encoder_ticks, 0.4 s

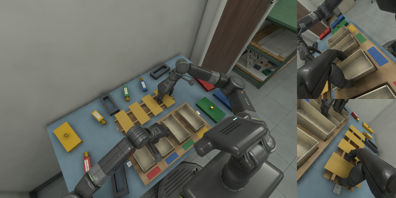R joints 94 42 -66 87 108 -80 -47, 555 -141 831, 1 1 -100, 0 100 1, 63, tips 15 8 124, 24 85 125, 6 86 126, -10 40 66, -22 39 60. L joints 106 48 -78 130 103 -63 -8, 364 57 852, 1 0 -100, -1 100 0, 70, tips 15 -5 124, 24 -90 125, 6 -90 125, -10 -41 62, -21 -39 56. Torso joints 125. Base. Camera 206 227 1586, 45 -31 -84, -58 -81 -1
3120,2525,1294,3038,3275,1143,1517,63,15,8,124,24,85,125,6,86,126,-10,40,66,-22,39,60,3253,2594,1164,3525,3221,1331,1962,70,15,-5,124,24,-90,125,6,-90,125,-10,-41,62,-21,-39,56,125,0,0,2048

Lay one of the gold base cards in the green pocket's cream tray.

3121,2525,1294,3038,3276,1142,1518,58,15,10,124,24,83,125,6,84,125,-10,40,65,-21,39,58,3253,2594,1164,3526,3221,1331,1962,66,15,-7,124,24,-88,125,6,-88,125,-10,-41,62,-21,-40,56,125,0,0,2048
